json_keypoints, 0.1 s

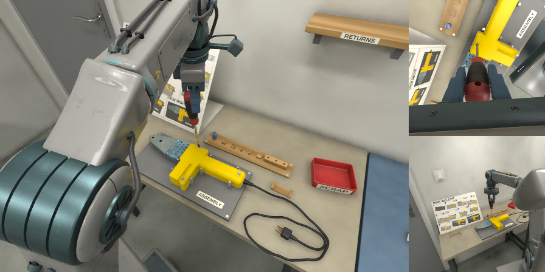R 488 115 221, -1 0 -100, -75 -66 0, 31. Camera 192 -193 567, 49 46 -74, 67 -74 -3
{"arm": {"points": [489.4, 114.1, 340.9, 507.5, 131.5, 220.8, 469.3, 97.6, 221.0]}}

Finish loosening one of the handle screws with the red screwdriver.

{"arm": {"points": [487.5, 115.7, 345.8, 496.9, 134.3, 225.8, 478.1, 97.2, 225.8]}}
